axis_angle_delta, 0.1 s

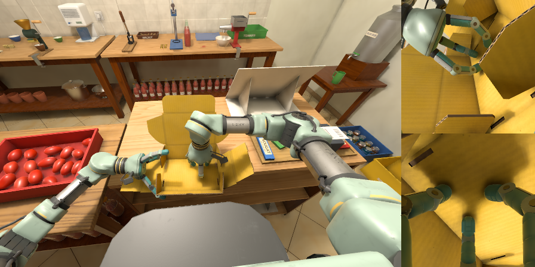R 423 -36 867, 0 0 -100, -45 89 0, 44, tips 0 -30 147, 26 15 146, -26 15 146. L 405 84 918, -5 -99 -10, -85 10 -52, 142, tips 0 105 130, 82 -47 139, -99 -56 126. Base. Camera 101 -5 1414, 68 -7 -73, -9 -100 0

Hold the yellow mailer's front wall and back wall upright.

right position: 0.0 -0.2 -1.6; rotation: -0.81 -0.56 -0.16 0.4; gripper: 6.4; thumb: 0.0 -0.2 0.1; index: 1.4 1.0 0.4; middle: -1.0 0.2 0.3
left position: 0.1 0.2 1.3; rotation: -0.74 0.62 -0.26 1.9; thumb: 0.0 0.1 -0.1; index: -0.5 0.3 0.4; middle: 0.4 0.0 0.3
base: 0.0 0.0 0.0
